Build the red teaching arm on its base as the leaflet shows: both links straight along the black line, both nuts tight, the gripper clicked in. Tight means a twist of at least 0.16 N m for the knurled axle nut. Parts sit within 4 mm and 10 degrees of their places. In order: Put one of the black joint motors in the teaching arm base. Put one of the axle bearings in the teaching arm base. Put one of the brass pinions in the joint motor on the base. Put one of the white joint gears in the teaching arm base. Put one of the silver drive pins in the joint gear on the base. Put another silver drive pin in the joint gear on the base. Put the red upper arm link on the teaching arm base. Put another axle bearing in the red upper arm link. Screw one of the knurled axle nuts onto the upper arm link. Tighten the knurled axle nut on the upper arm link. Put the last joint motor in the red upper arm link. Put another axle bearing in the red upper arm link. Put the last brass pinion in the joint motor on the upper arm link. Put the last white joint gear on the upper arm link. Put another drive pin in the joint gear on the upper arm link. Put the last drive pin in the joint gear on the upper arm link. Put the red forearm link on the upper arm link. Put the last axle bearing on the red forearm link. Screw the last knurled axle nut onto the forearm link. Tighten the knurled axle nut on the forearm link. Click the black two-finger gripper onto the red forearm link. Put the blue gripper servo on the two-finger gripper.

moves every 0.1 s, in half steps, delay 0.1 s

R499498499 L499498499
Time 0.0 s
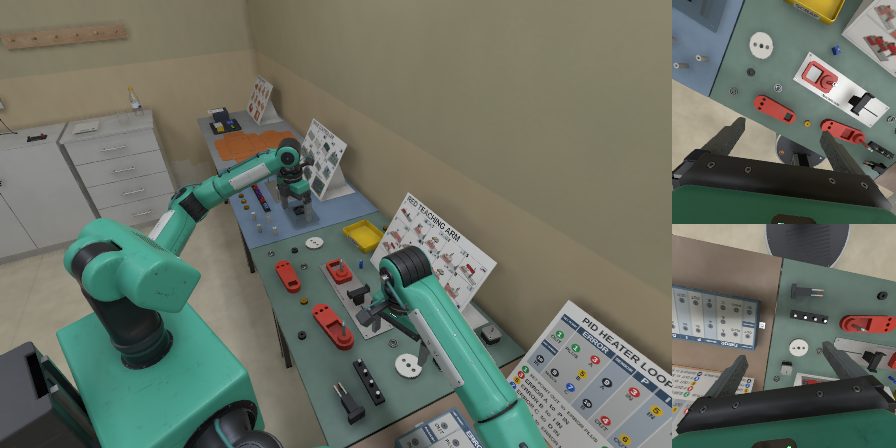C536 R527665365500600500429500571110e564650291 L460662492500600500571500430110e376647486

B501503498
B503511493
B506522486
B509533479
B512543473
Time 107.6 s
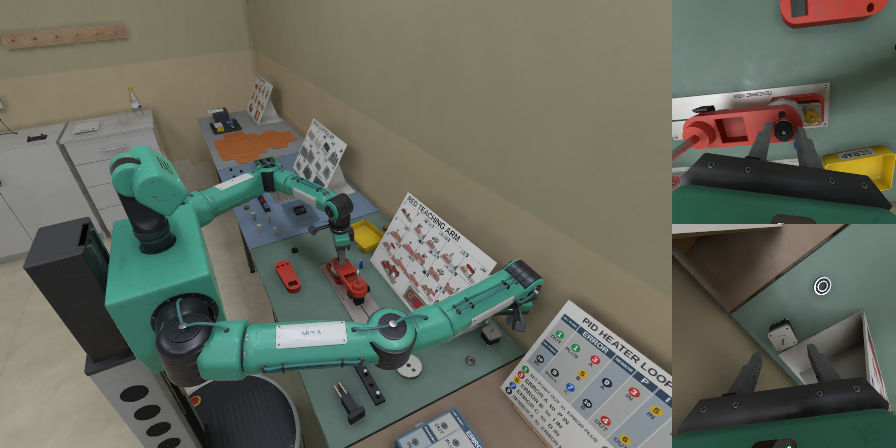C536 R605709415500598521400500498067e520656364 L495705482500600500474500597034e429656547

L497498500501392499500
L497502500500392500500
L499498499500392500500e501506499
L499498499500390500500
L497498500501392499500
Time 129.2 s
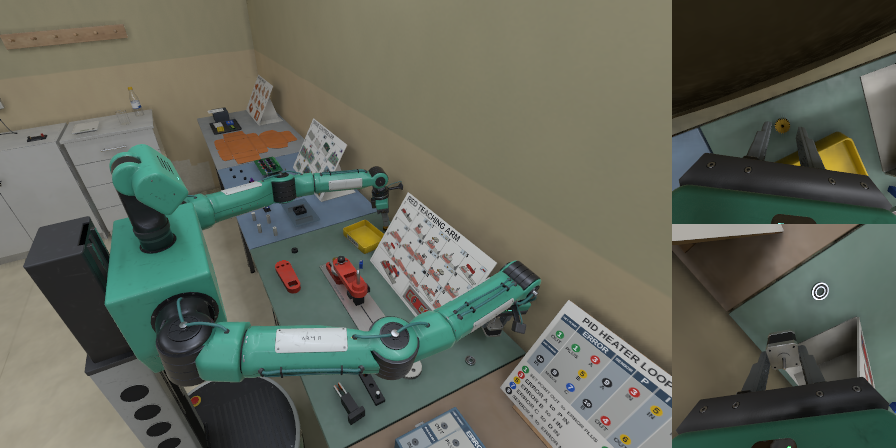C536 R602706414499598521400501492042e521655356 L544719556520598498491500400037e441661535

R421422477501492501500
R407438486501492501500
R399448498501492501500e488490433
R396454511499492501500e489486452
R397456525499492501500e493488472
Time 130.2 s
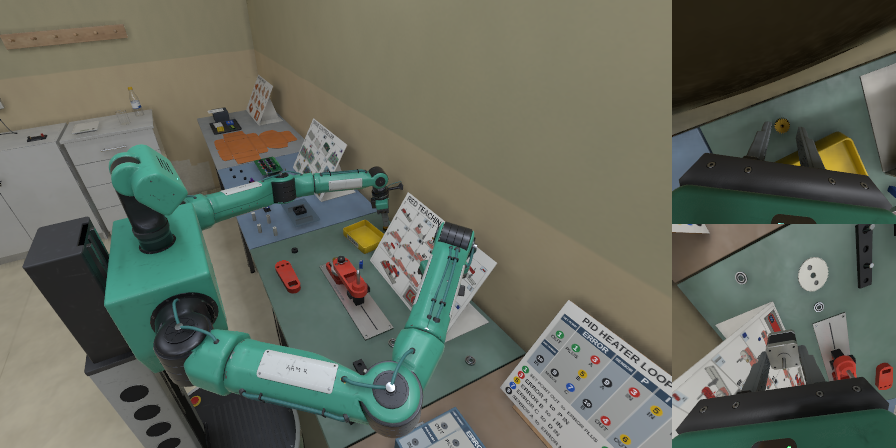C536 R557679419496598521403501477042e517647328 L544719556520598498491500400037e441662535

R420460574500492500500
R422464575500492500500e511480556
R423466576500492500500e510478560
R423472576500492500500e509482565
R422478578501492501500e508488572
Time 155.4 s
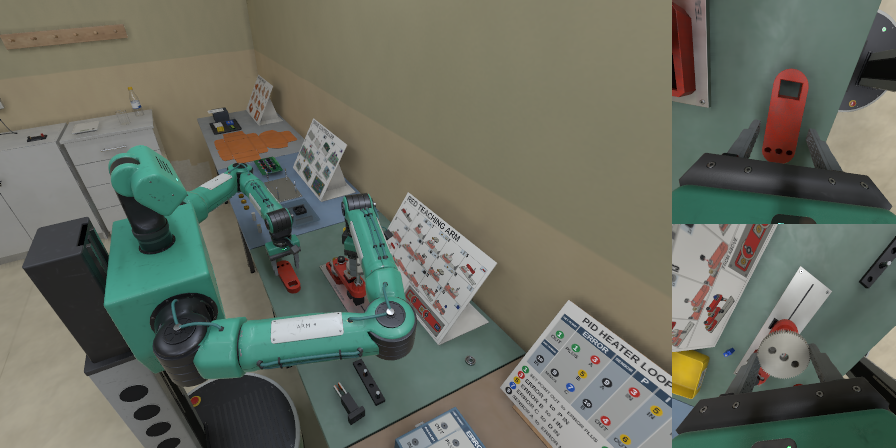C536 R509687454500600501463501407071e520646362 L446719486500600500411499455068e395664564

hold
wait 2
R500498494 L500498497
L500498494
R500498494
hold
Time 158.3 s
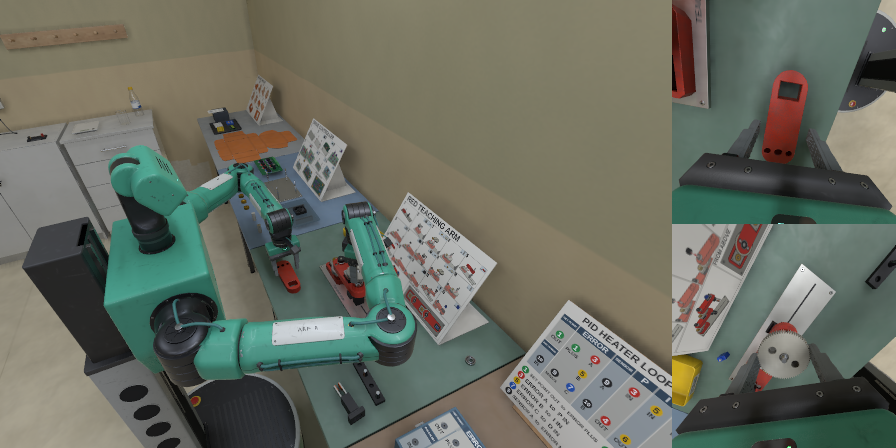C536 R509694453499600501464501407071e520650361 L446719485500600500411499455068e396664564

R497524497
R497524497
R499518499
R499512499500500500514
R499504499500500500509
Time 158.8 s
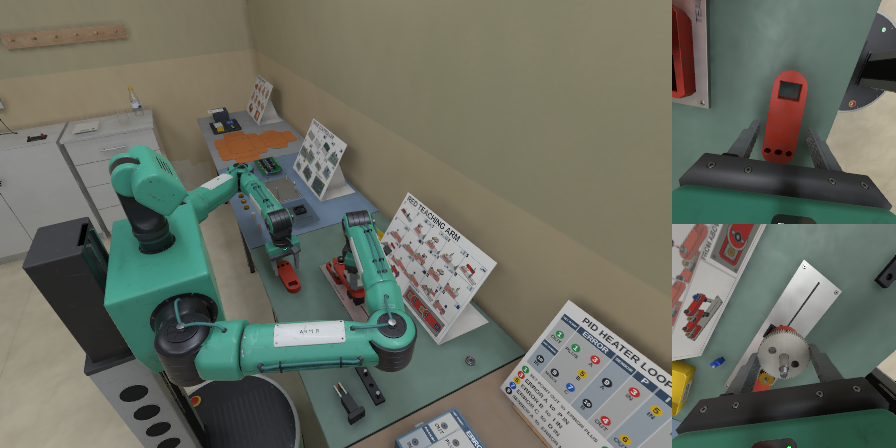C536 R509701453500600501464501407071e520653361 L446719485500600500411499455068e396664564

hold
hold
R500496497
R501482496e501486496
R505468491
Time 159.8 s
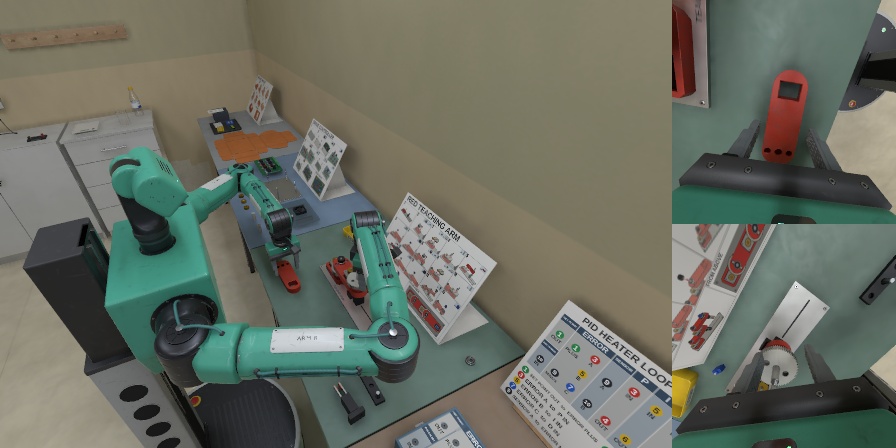C536 R516696444500600501464501407048e521651351 L446719485500600500411499455068e396664564

R530512401
R522514401
R516518399
R508518399
R502520399
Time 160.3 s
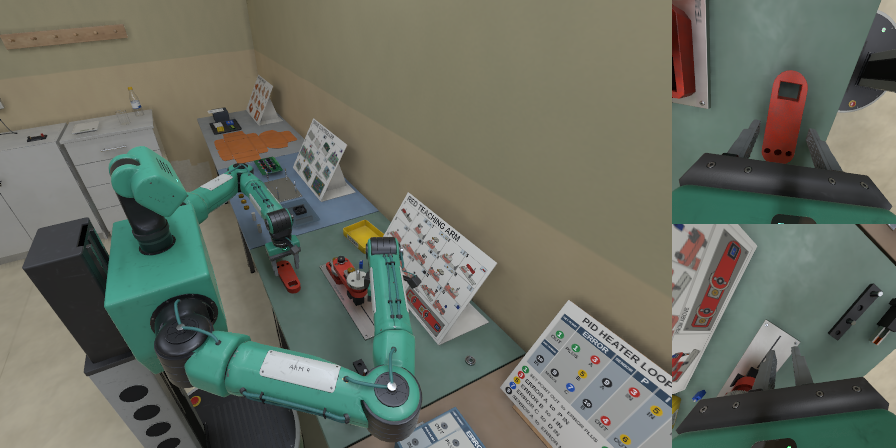C536 R524700419500600502464502407022e516653326 L446719485500600500411499455068e396664564

R495520398e459504412
R491522400e453498409
R485522400
R481526402
R475526408
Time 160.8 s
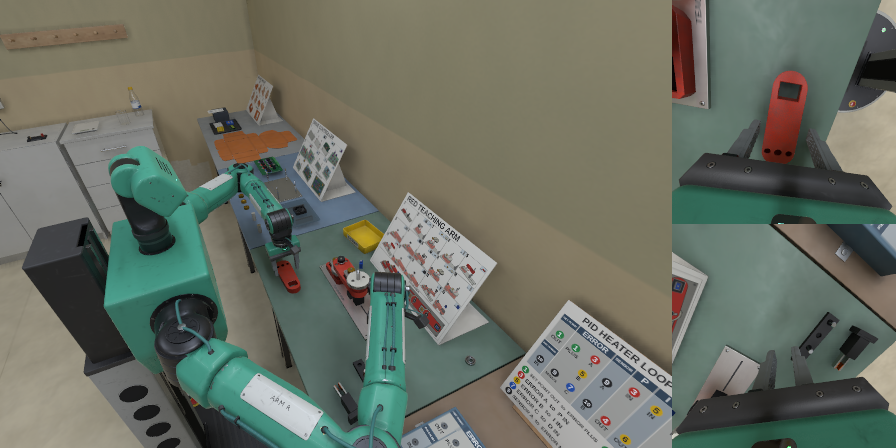C536 R524706393500600502464502407022e505654301 L446719485500600500411499455068e396664564

R475528418
R477528433
R482526451
R487520472
R492516488
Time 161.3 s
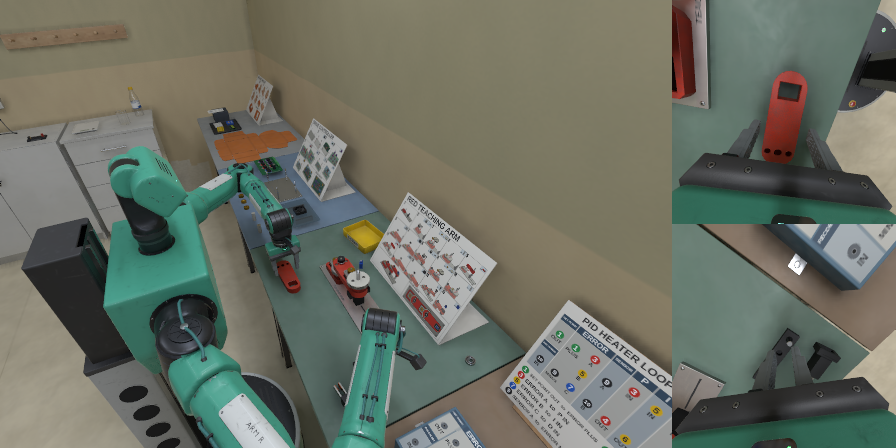C536 R519713373500600501464501407022e491655284 L446719485500600500411500455068e396664564

R496508496
R497502497
hold
R497498500
hold
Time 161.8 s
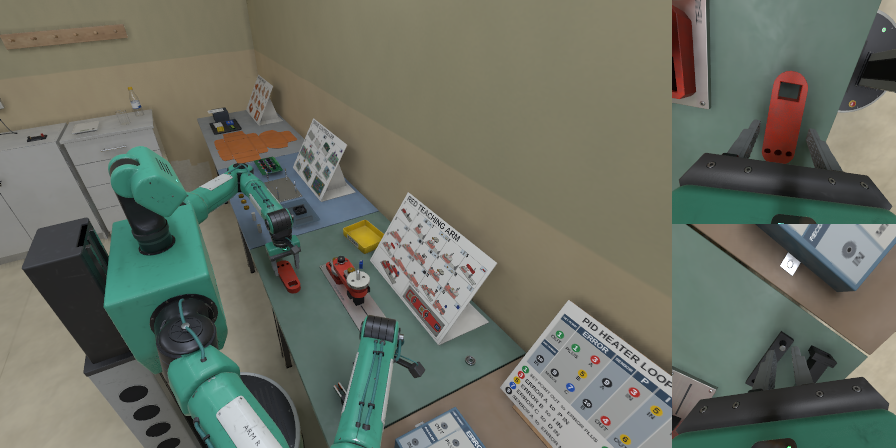C536 R518716371500600501464501407022e489656283 L446719485500600500411499455068e396664564

hold
R497498503
hold
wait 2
R499510501500498500500
R500522500
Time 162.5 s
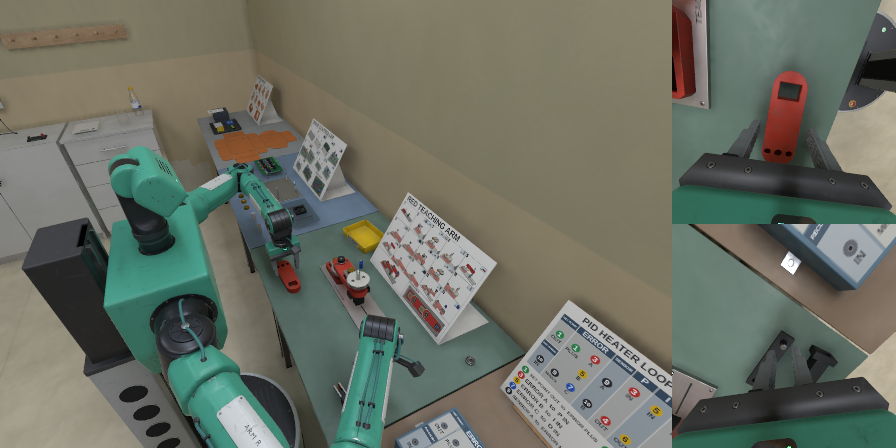C536 R518716372500600501464501407022e489656283 L446719485500600500411499455068e396664564

R500530500
R500528500
R499522501
R499516501
hold
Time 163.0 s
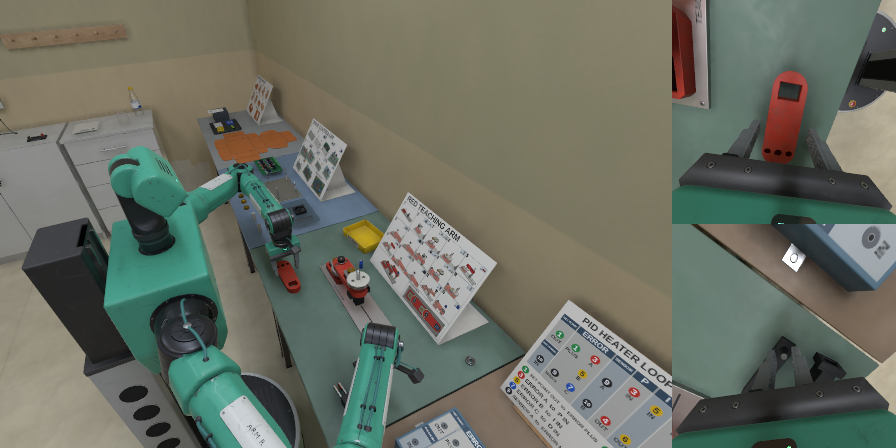C536 R518723372500600501465501406022e490658284 L446719485500600500411499455068e396664564

R499502499
hold
R499498499500500500478
R497498500
hold
hold
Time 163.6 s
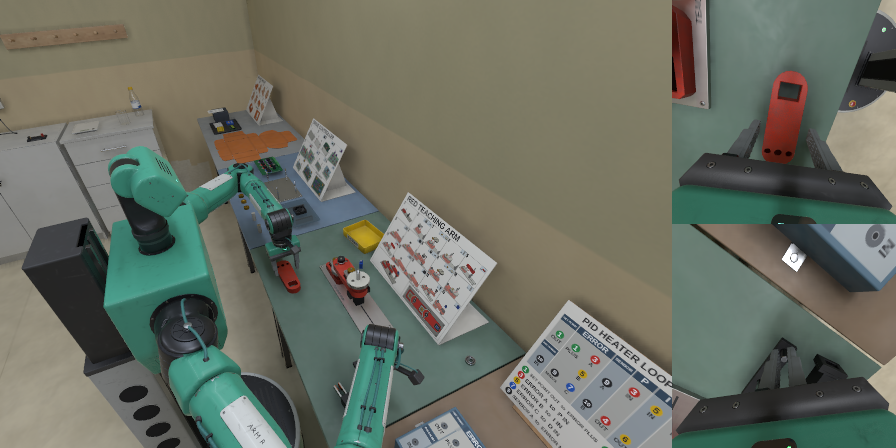C536 R518724372500600501465501406009e490658284 L446719485500600500411499455068e396664564

hold
hold
R499482501
R502466510500498500500
R510456531500490500500
R520456556500482500500e545492543
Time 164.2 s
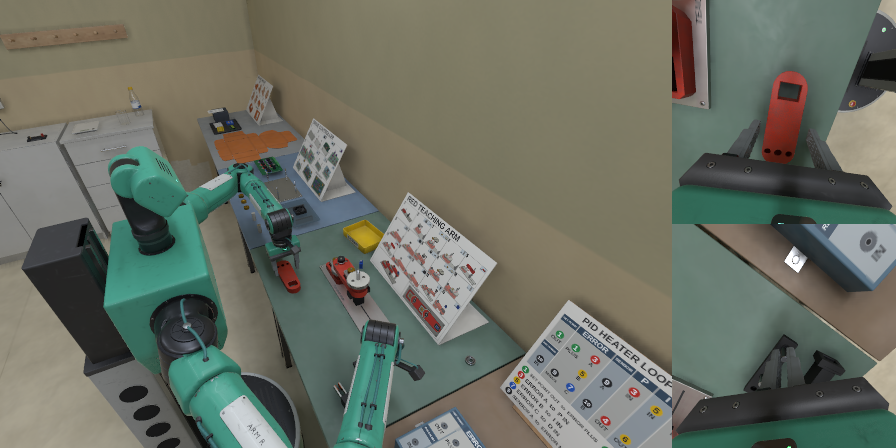C536 R519720373500600501466501406009e490657284 L446719485500600500411500455068e396664564

R525456577500478500500e560490565
R526458591500478500500 L499500501
R523460597501478499500
R519460601501478499500
R514460601501478499500
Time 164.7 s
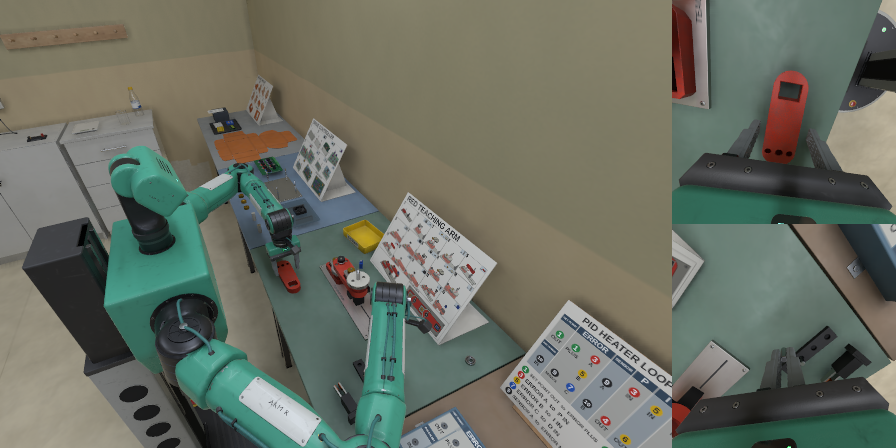C536 R525709394500600502485501401009e504656301 L446719485499600500411499455068e396664564

R510462603500478500500
R504462603500476500500
R500462602500476497500e538482601
R492464601501478499500e531480598
R484466601501478499500e527482602
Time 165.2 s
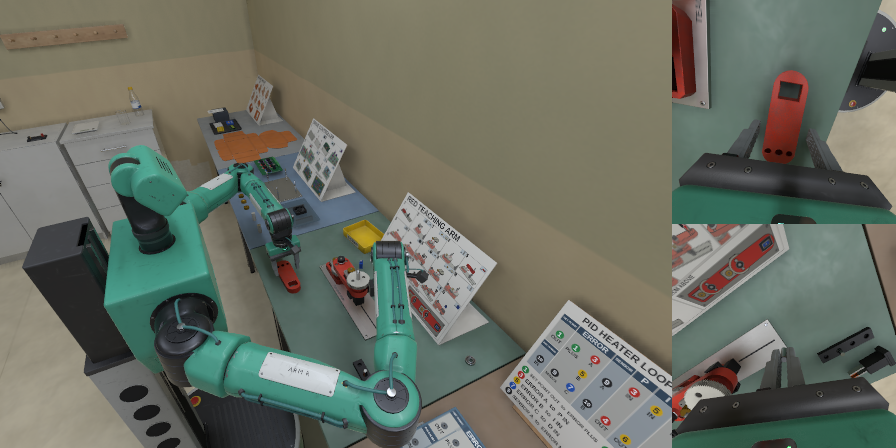C536 R527700421500600501506501400009e516653326 L446719485500600500411500455068e396664564

R477470600501478499500e521488602
R470470599501478499500e514488601
R465472592500478500500e509488594
R460482580500478500500e503490586
R462494563501478499500
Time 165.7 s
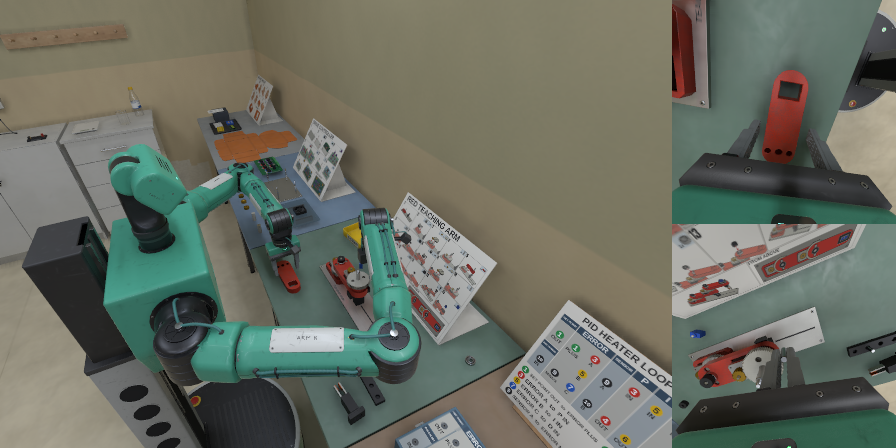C536 R519692447500600501526501403009e521649352 L446719486500600500411500455068e396663564

R465504544501478499500
R477506525501480501500
R488510511501484501500
R496508502
hold
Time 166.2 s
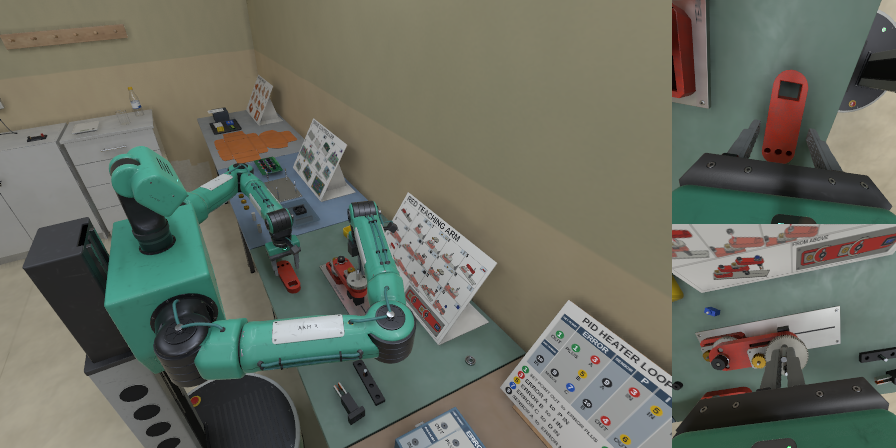C536 R513694456500600502542502409009e520649363 L446719485500600500411499455068e396664564

hold
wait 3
R500498494
hold
hold
hold
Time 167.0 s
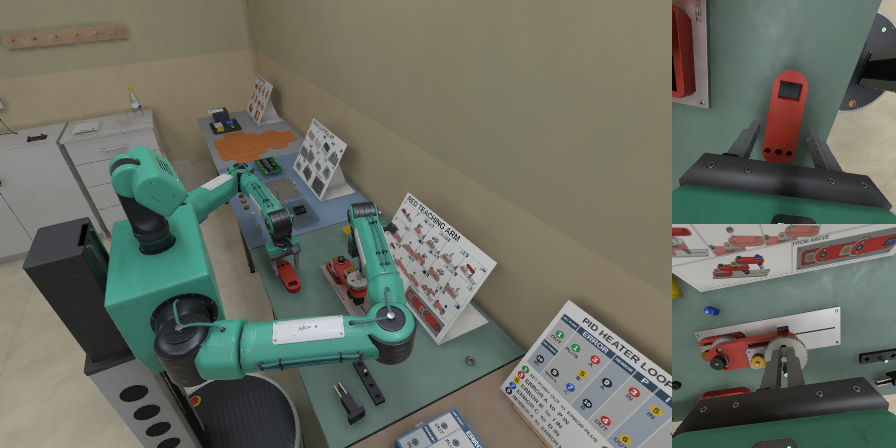C536 R513694455500600502542502409009e520649362 L446719485500600500411499455068e396664564

hold
R499500499
R499502499
R500504497497500500500
R500506497
R499506499500500500500
R499506499
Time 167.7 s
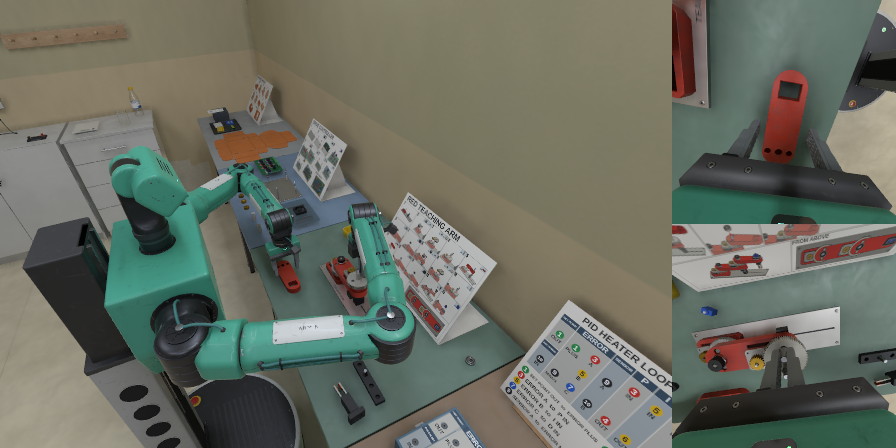C536 R514695455500600500542501409009e520650363 L446719485500600500411499455068e396664564

R499506499
R499510499
R499510499
R500506497
hold
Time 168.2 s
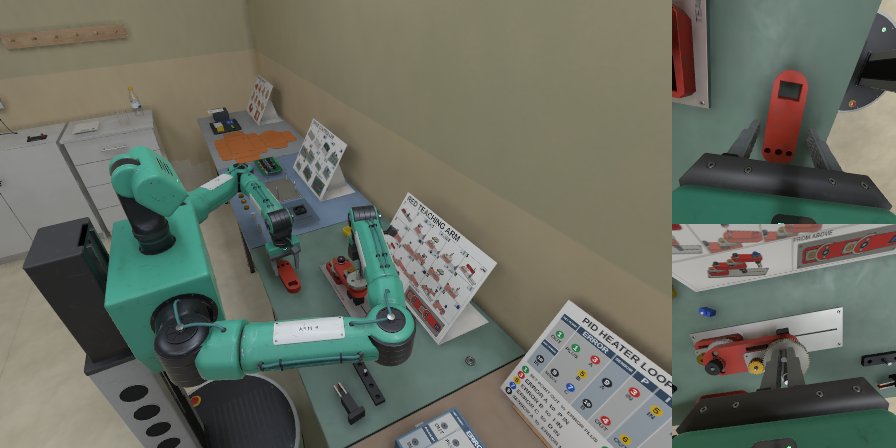C536 R514698455500600501542501409009e520651363 L446719485500600500411499455068e396664564

hold
hold
R497500497500500500514
R497500497500500500509
R500500497
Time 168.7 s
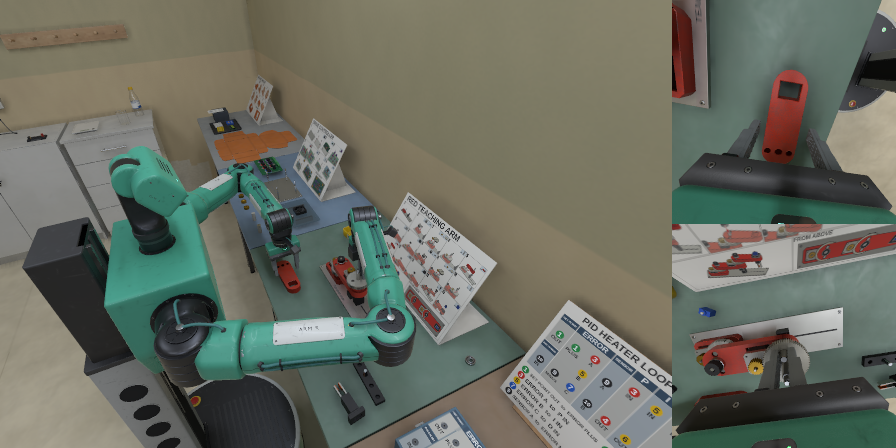C536 R514698455500600501542501409022e520651363 L446719485500600500411499455068e396664564

R500498497
R499490499
R499472499
R509464487
R526470465
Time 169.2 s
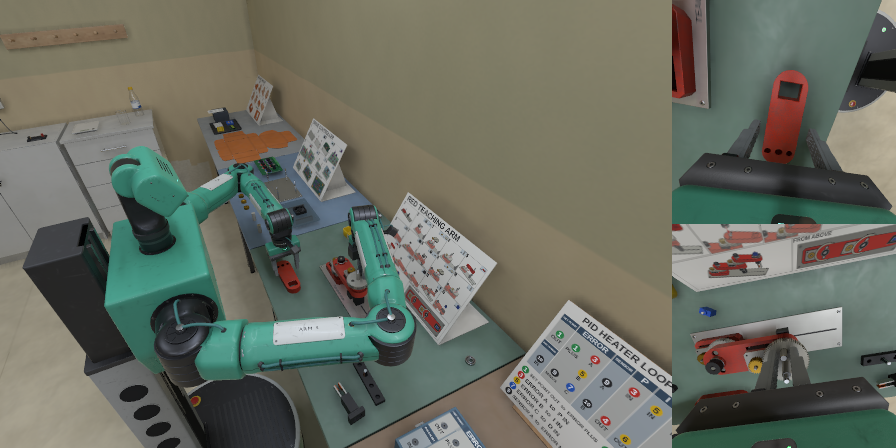C536 R514696455500600501542501409018e520651363 L446719485500600500411499455068e396664564

R538486437500500500505e501492439
R537502417
R529516405
R519524401
R509526400
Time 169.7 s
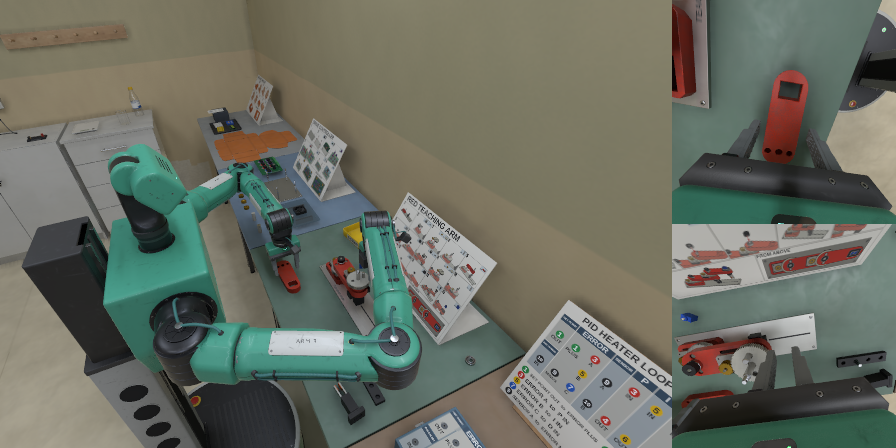C536 R522694439500600501542501409023e520650347 L446719485500600500411500455068e396663564

R499526400
R488528400e474512404
R481528402e468508404
R475530405
R471532407
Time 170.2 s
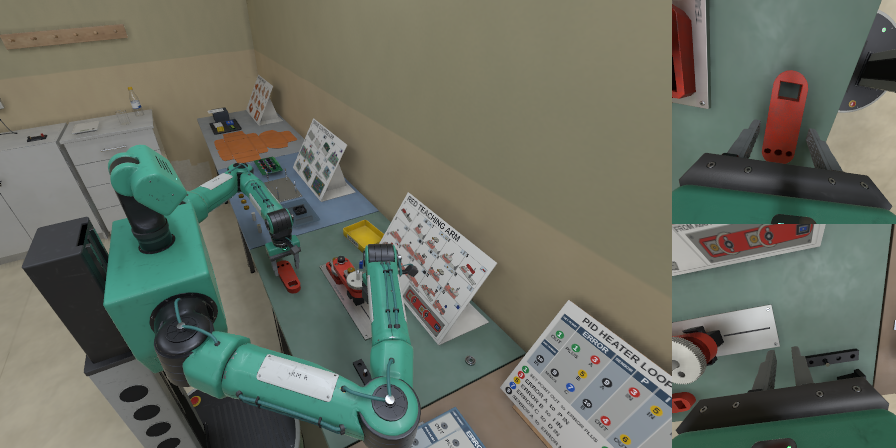C536 R522702414500600501542501409023e514653321 L446719485500600500411499455068e396663564

R467534411
R465532417
R465532431
R470532446
R480526466
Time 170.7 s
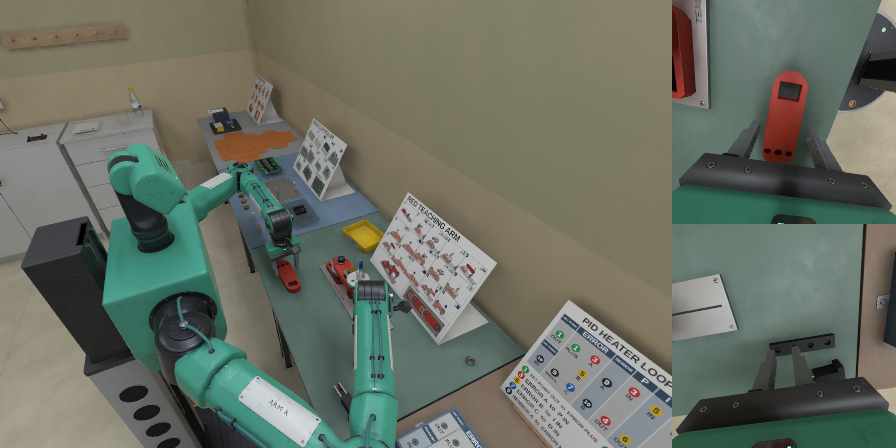C536 R514710392500600501542501409023e503656299 L446719485500600500411499455068e396663564

R486520482
R493512493
hold
R499500499
hold
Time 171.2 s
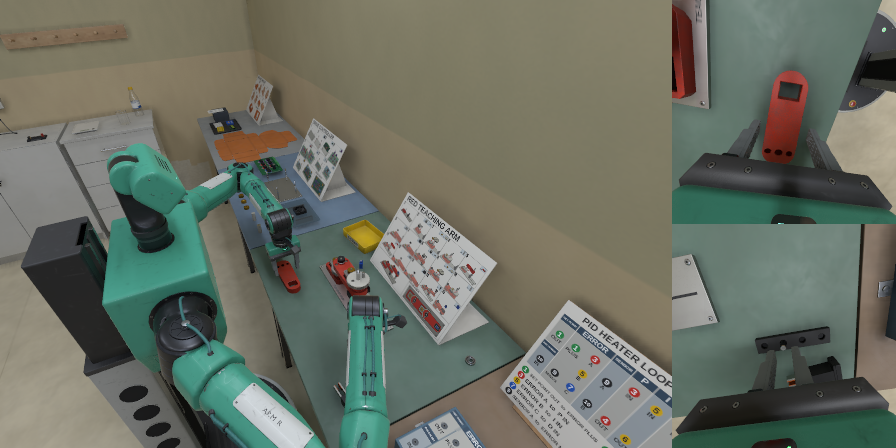C536 R511715387500600501542501409023e500657295 L446719485500600500411499455068e396663564

hold
hold
hold
R497498503
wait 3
R497510500
R497524500
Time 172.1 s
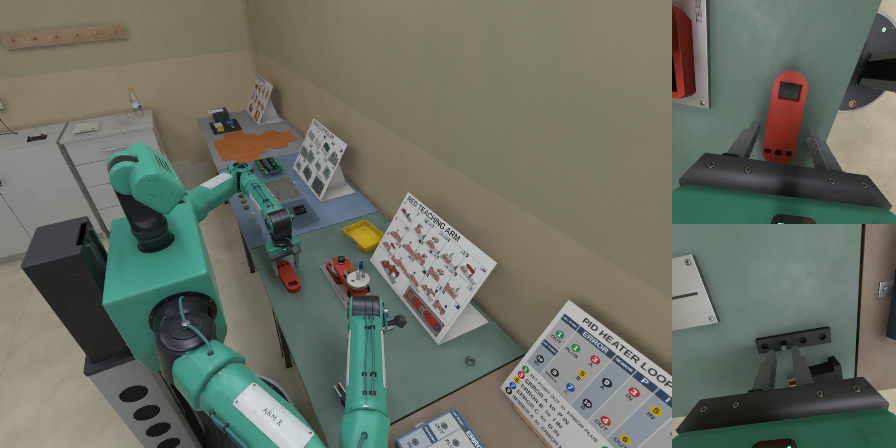C536 R511716387500600501542501409023e500658295 L446719485500600500411499455068e396663564

R497530500
R499528499
R499524499
R499518499
R497508500
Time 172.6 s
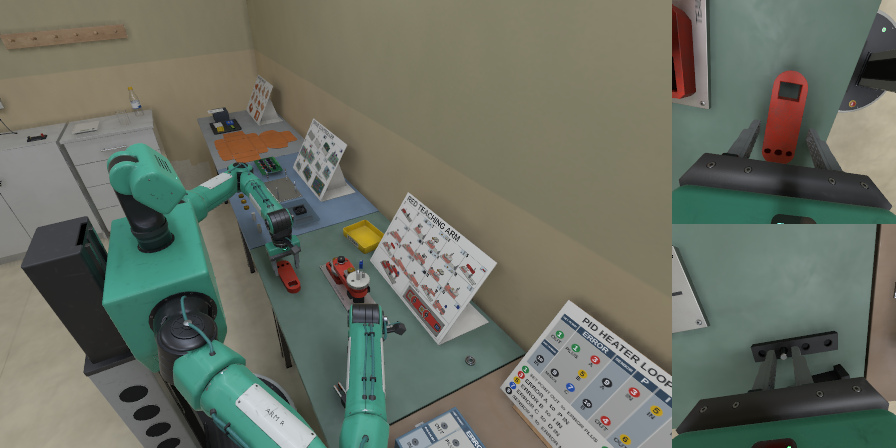C536 R511723387500600501542501409023e500660295 L446719485500600500411499455068e396663564

hold
hold
R500498500500500500477
hold
hold
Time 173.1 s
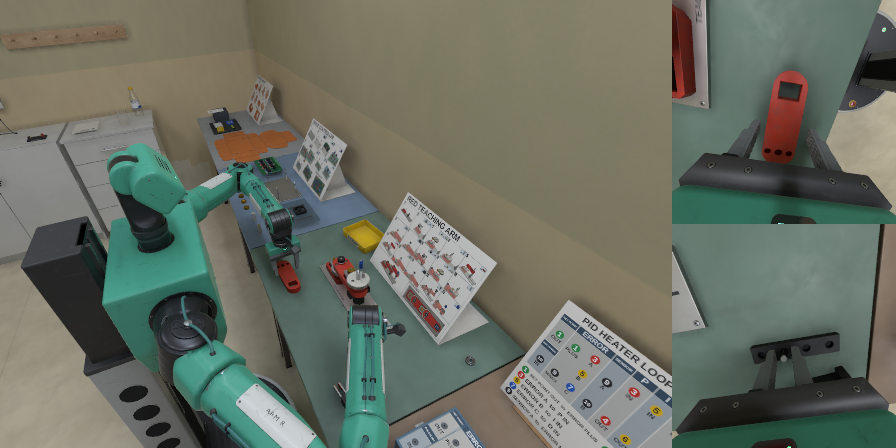C536 R511724387500600501542501409011e500661295 L446719485500600500411499455068e396663564

R497498500
hold
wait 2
R499482501 L497512500
R497464506 L499526501501498499500
R496450526 L499532501
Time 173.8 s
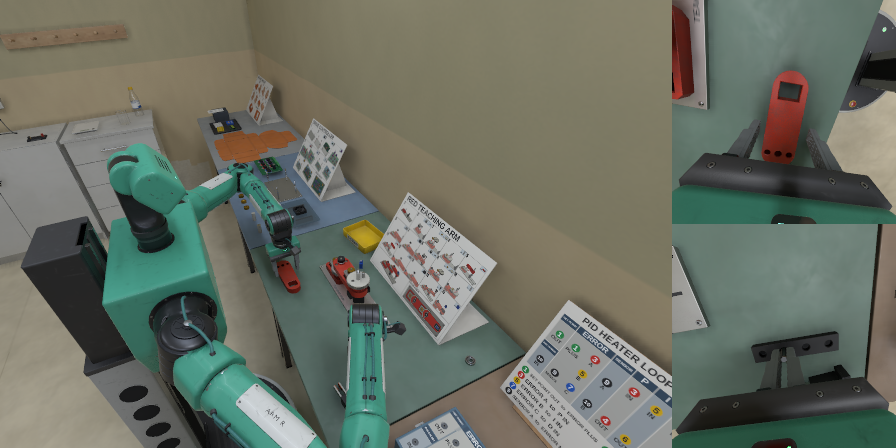C536 R511722387500600501542501409009e500660295 L446721485499600500411499455068e396664564

R494446551 L499530501
R492444574 L497526500
R492442590e556484591 L497520500500500500460
R491444597e555480598 L497508500499500499460
R490448601 L497502500499500499460
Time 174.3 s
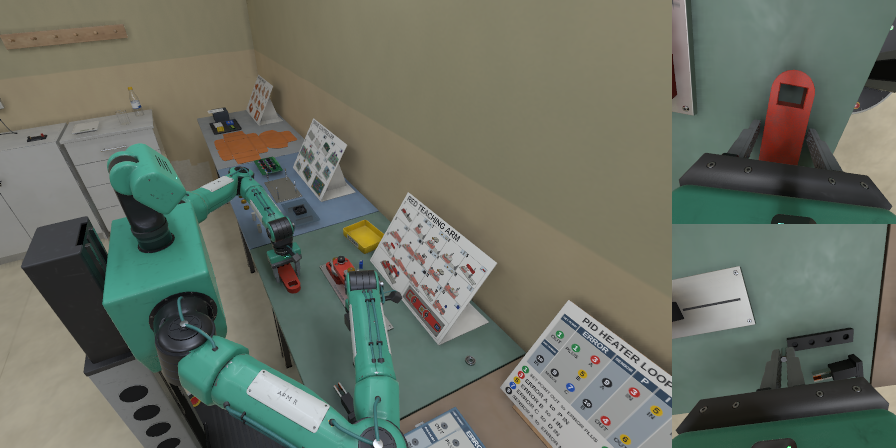C536 R510708404500600501542501409009e509657308 L446727485500600500411500454058e395668563

R490452601 L499498499500500500490
R490454604 L499498499500500500490
R490456604 L499498499500500500490
R490460604
R489466598e515478603 L499498499
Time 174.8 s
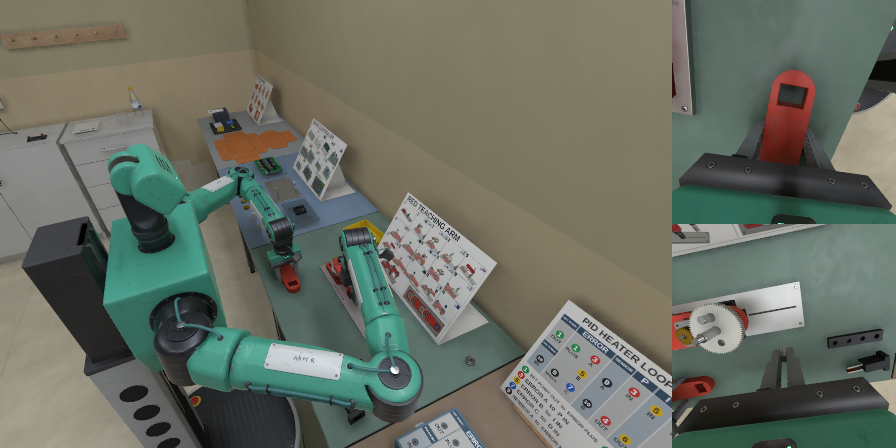C536 R507696431499600501542501409009e519653337 L446728486500600500411500454054e395668563

R490476588
R492488571
R494498554
R496508531
R498512514
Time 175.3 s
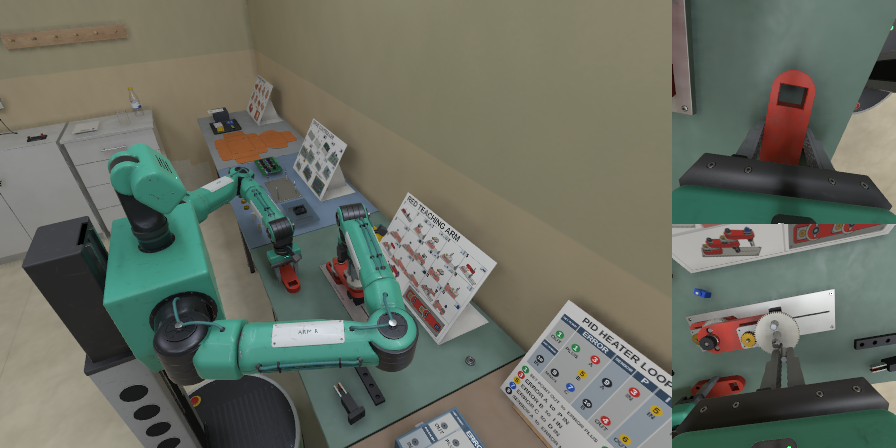C536 R505692450499600501542501409009e521650359 L446728486500600500411500454054e395668563

R500508503
R499502499
hold
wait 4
R498498496
hold
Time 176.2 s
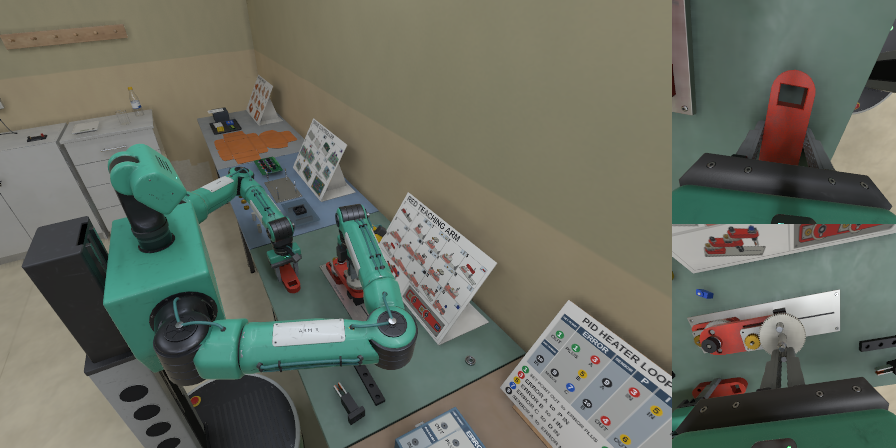C536 R505694451499600501542501409009e521651360 L446728486500600500411500454054e395668563

R500498497
hold
hold
R499500499
R499502499
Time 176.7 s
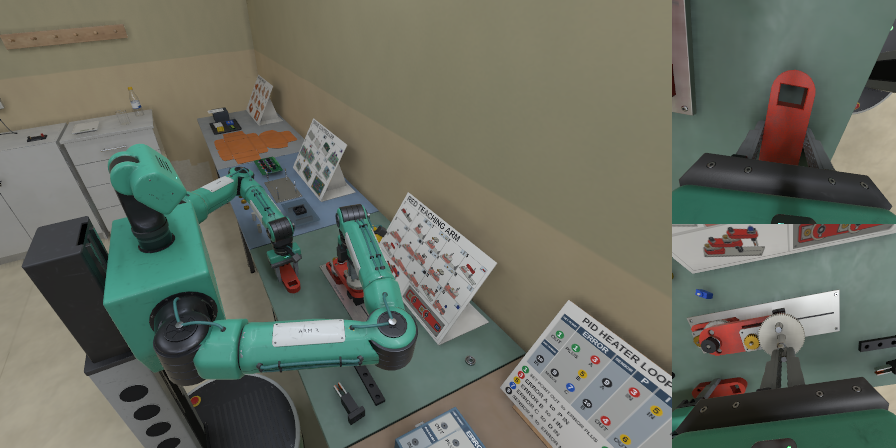C536 R505694451499600501542501409009e521651360 L446728486500600500411500454054e395668563

R499504499
R499506499
R499506499
R499506499
R500506497
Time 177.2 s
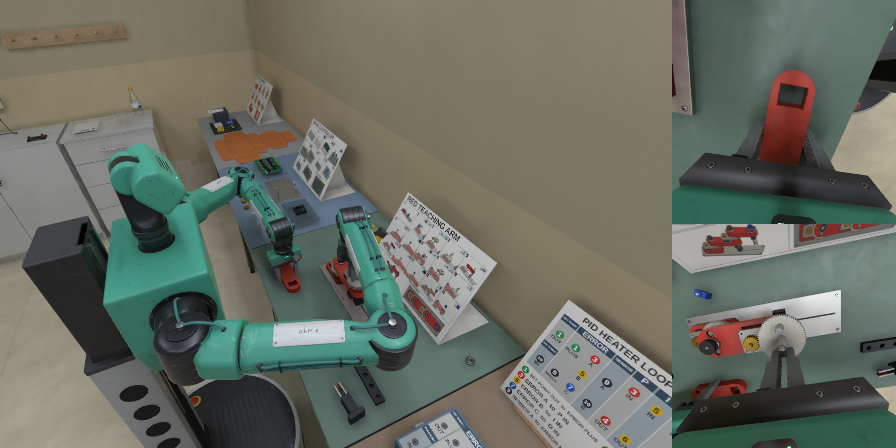C536 R505696451499600501542501409009e520652360 L446728486500600500411500454054e395668563

R498510496
R500514497
R500514497
hold
R499502499
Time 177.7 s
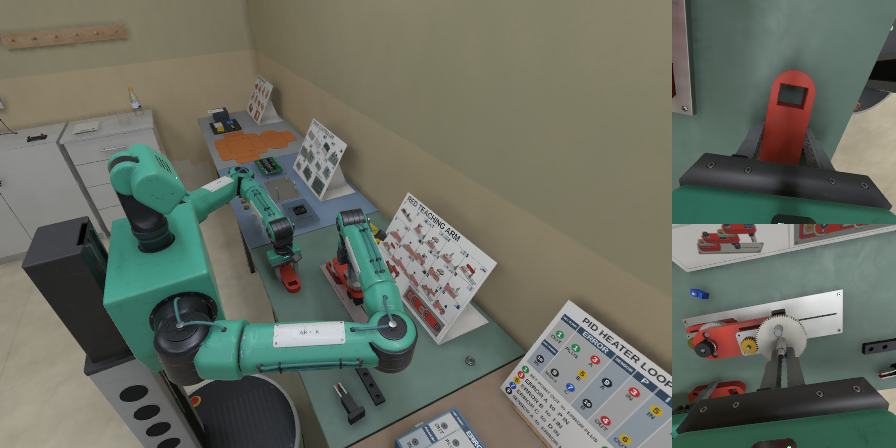C536 R505698451499600501542501409009e520653360 L446728486500600500411500454054e395668563

hold
hold
R499498499
hold
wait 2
R499498499500500500515 L500482494
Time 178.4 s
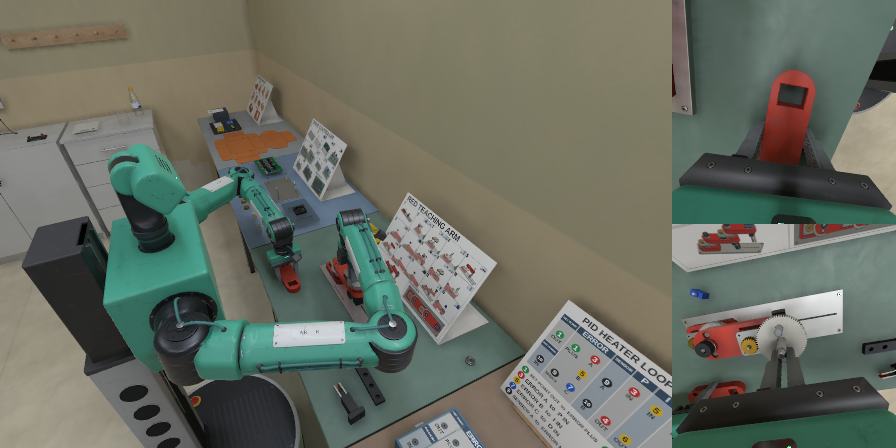C536 R505698451499600501542501409009e520653360 L446728486500600500411500454054e395668563

R500496497500500500509 L502466489
R500484497 L508452470501502499500
R500466497501502501500 L519444452
R501444493501512501500 L532436435
R506430481500520500523 L544434427
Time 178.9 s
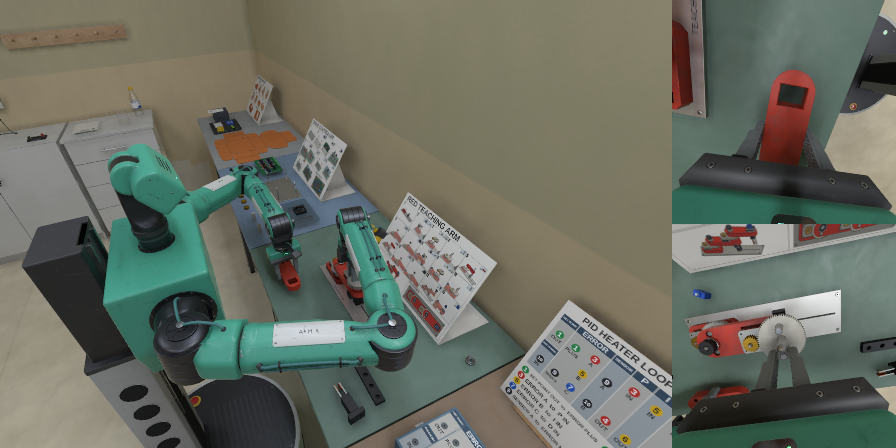C536 R505695451499600501541501409018e521651360 L448719480501600500411501455054e403665561

R518430457500526500500 L556436426
R535440432500530500500 L564440429e596466444
R552468415500534500500 L571442430
R564496415500534500500e491498414 L576444434500502500500
R571520418500532500500 L580448441
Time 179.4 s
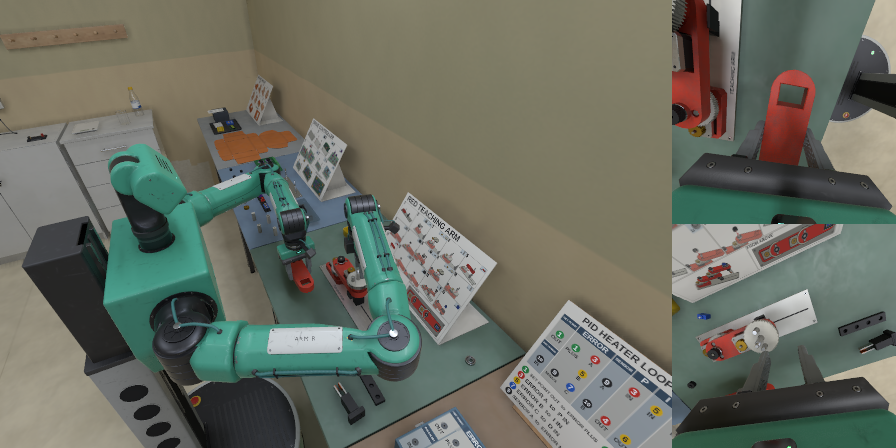C536 R512680439499600502519502402041e520645348 L463703463500600501411500455054e429657548

R575528425499532499500 L585452447
R577536432499532499500 L590454451
R580540435500532500500 L593458454
R582542439500532500500 L596462460e548474438
R585542445499532499500 L597464464e543470437
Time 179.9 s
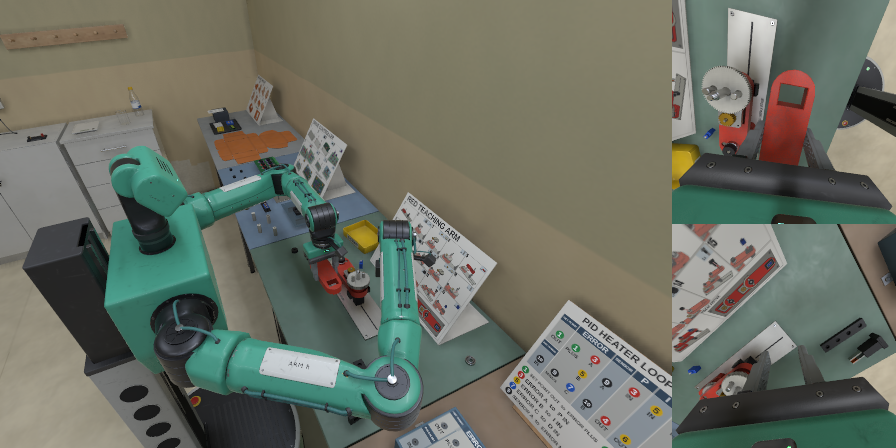C536 R533688420499600502490502401041e517649330 L486691449499600501410500456054e446651531

R585544450500532497500 L592472470500502497500
R585548453500532497500 L584482476
R588546456499534499500 L570490485
R587546460500532500500 L555498490
R589548464501532499500 L532506497
